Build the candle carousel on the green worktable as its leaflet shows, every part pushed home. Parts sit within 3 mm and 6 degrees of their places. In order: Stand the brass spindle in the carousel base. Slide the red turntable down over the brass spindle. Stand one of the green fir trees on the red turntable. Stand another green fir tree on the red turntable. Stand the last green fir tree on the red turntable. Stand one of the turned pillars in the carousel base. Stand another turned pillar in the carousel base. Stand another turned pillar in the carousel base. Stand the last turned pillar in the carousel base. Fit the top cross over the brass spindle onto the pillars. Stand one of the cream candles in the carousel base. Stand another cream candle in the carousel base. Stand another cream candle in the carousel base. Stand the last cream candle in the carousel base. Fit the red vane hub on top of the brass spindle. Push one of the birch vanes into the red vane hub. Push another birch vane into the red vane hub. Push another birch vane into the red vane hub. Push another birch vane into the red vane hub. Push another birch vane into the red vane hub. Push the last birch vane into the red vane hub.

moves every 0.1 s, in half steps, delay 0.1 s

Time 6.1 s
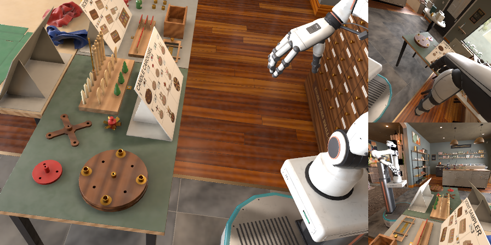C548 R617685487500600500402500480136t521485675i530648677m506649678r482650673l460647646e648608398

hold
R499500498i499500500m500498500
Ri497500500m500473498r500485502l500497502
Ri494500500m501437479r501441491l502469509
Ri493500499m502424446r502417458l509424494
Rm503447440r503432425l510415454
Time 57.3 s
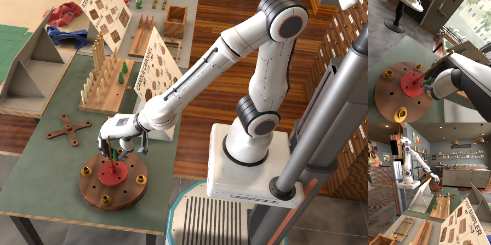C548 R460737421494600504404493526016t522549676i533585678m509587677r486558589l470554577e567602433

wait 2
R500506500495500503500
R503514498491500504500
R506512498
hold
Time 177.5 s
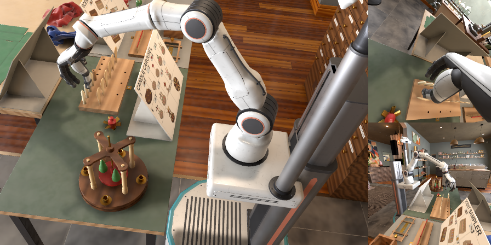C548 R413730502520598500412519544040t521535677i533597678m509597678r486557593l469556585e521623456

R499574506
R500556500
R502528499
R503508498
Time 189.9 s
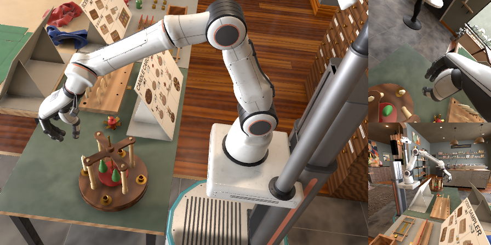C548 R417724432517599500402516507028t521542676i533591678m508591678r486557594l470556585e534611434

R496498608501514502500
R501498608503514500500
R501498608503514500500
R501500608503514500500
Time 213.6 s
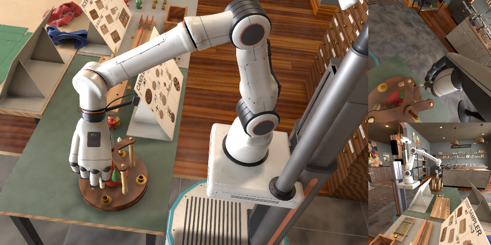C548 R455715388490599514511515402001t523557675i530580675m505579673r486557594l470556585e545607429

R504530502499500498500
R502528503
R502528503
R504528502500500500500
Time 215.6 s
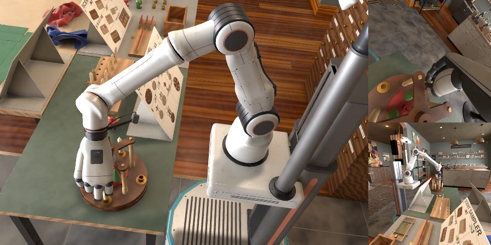C548 R456734389493599514511515402001t523557675i530580675m505579673r486557594l470556585e536611428

R501504502
R501510502
R503514500
R503512500
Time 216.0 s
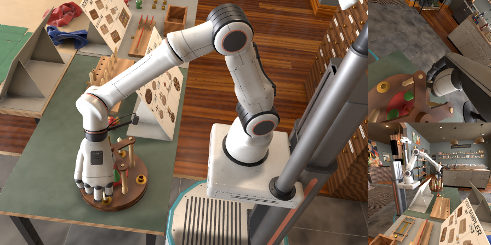C548 R456736389493599514511515402001t523557675i530580675m505579673r486557594l470556585e536611428

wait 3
Rt500505498i500497499m500497499
R501498502t500501500i500500501m500499500
Rt500499500i500501500m500501500
Rt500499500i500502500m500502500
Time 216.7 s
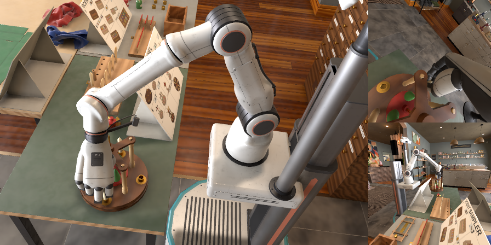C548 R456737388493599514511514402002t523556676i531580675m505579673r486557594l470556585e535611427

Rt500498500i500503500m500503500
R501492502t500497500i500503500m500503500
R503474500t499489500i501509501m501509502
R503452500i502509502m502510504
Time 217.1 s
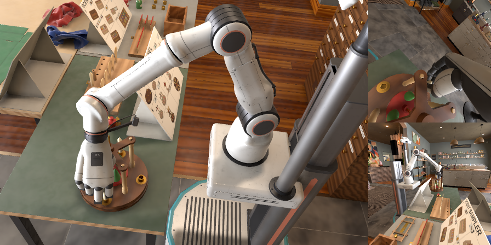C548 R456737388493599514511514402008t523554676i531584676m505583673r486557594l470556585e535611427

R503426500500504497500t499492501i502506502m503507504
R502408499501508494500t499496501i502501501m502502502
R498408497503518488500m501499501
R493422500503528480500
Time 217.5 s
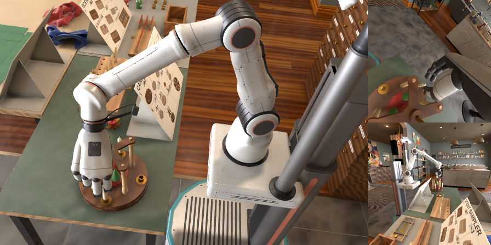C548 R456722388494599514509514401028t521543677i533592678m508592677r486557594l470556585e542608429

R485438510505532479500m501499500
R479450522507534483500
R470462537507536485500
R461470552507536490500
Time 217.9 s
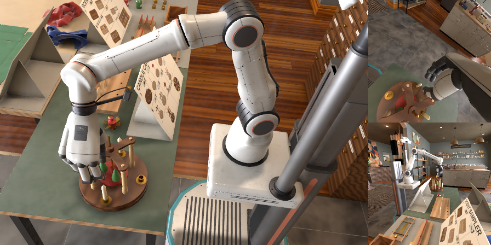C548 R454708390511598517488518402028t521542677i534591678m509591678r486557594l470556585e541608429

R452478571510536493500
R448486582510536497500
R446492590510536500500
R448498596510534503500
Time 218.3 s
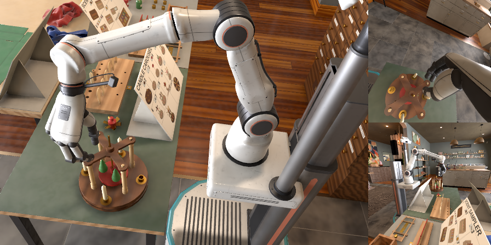C548 R445703402521596518467525409028t521542677i534591678m509591678r486557594l470556585e537610432

R452502601511530505500
R454504604511530505500
R458504603511528505500
R461504604511528505500
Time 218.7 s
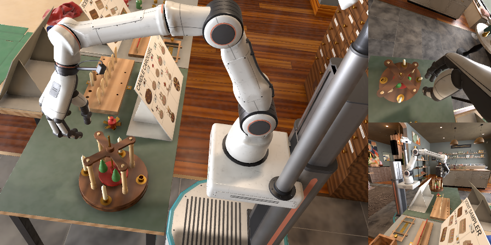C548 R433704425526595518442530424028t521542677i534591678m509591678r486557594l470556585e532613437

R465506606512528506500
R467508609510530507500
R471508611509530506500
R474510612509532506500
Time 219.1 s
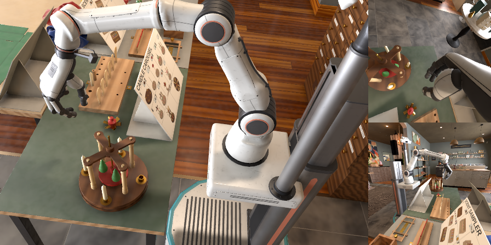C548 R425705448527594519426533441028t521542677i534591678m509591678r486557594l470556585e528615443

R479512611509532506500
R481514612508534504500
R483516610509536506500
R486522608507536507500
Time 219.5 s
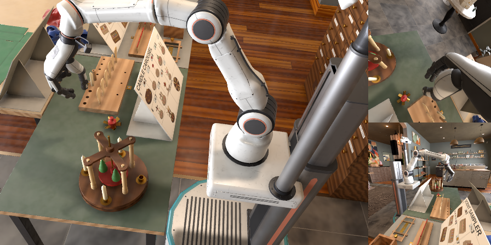C548 R419708472530594515413533464028t521542677i534591678m509591678r486557594l470556585e524619450

R489524609507534507500
R489528609507536507500
R492532606507536510500
R495536607505536511500
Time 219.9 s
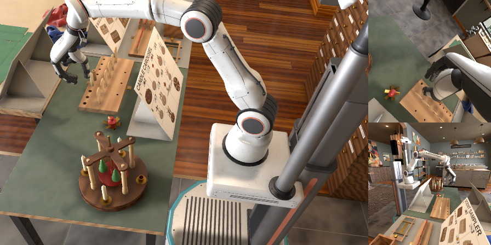C548 R416713496530595511405531491028t521542677i534591678m509591678r486557594l470556585e521624458

R498540604505534511500
R498544604507534513500
R502548599507534513500
R506558591507532513500
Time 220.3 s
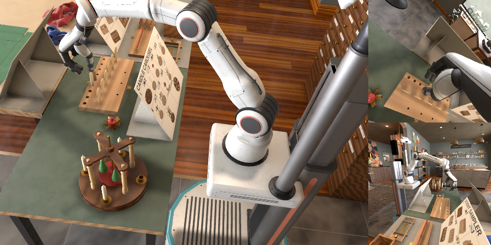C548 R415722518526596505405525518028t521542677i534591678m509591678r486557594l470556585e519629466

R507572564505522511500
R504584537505512507500
R502576513
R503558500
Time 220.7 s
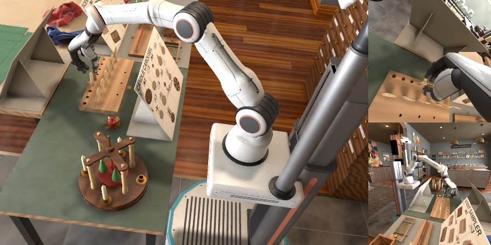C548 R415735532521598502408519534028t521542677i534591678m509591677r486557594l470556585e516635472

R502528496
hold
R500498497
hold
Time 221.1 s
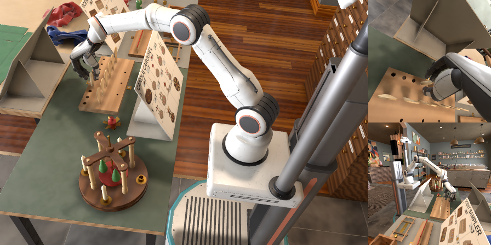C548 R415745534520598504408518535028t521542677i534591678m509591677r486557594l470556585e515637473

hold
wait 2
R502496496
hold
hold
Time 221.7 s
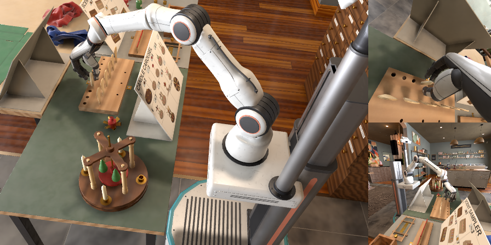C548 R415745533520598504408517535028t521542677i534591678m509591677r486557594l470556585e515637473

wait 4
R500498500
R500498503501500502500
hold
hold
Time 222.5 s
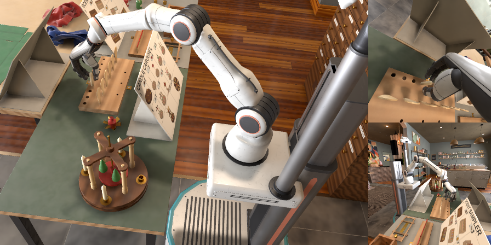C548 R415745534520598504408517535028t521542677i534591678m509591677r486557594l470556585e515637473

hold
Rt500507500i498494499m499494498
hold
Rt501508499i498494498m499494497
Rt502509498i498494498m499494497
